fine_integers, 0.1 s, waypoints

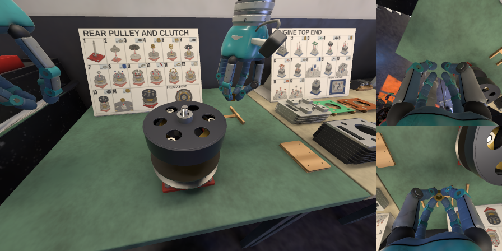R 420 -163 146, 1 0 -100, 79 61 1, 15, tips 0 -14 123, 14 0 123, 0 14 123, -15 0 123. L 371 181 188, -1 -1 -100, 99 -13 0, 18, tips 0 15 123, 15 0 123, 0 -16 124, -15 0 123. Base. Head -9 38. Camera 162 -14 269, 78 -13 -62, -16 -99 0
41996,-16268,14564,13764,28182,55,1481,0,-1412,12305,1352,0,12327,0,1408,12330,-1517,0,12278,37096,18077,18817,23649,20653,-142,1808,0,1547,12331,1514,0,12299,0,-1601,12370,-1538,0,12274,0,0,0,-1627,6637

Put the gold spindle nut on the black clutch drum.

37359,-9039,18898,6494,30771,56,24,0,-440,11839,-112,0,11587,0,-73,11590,-288,0,11676,37096,18072,18815,23646,20652,-139,1795,0,1483,12330,1436,0,12284,0,-1513,12367,-1480,0,12282,20,-3,1,-1625,6634
